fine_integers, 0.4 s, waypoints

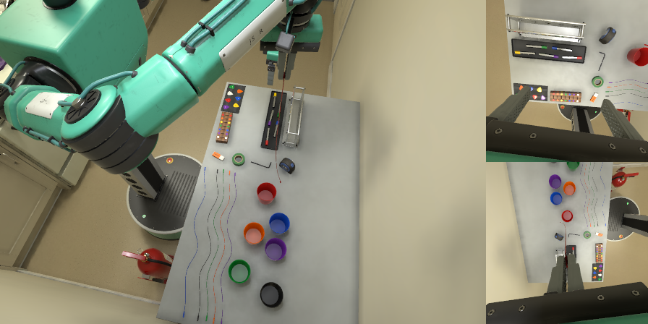R 620 -46 739, 3 -3 -100, -98 -22 -2, 4. L 555 273 429, 1 0 -100, 0 -100 0, 110. Camera 656 -499 1182, -13 44 -89, 96 28 0
61985,-4595,73919,24494,-19588,634,386,55508,27279,42864,31394,-12,81,11000

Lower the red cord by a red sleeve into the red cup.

62017,-4506,73898,24490,-19581,627,40,55574,27342,42816,31388,-11,74,11000
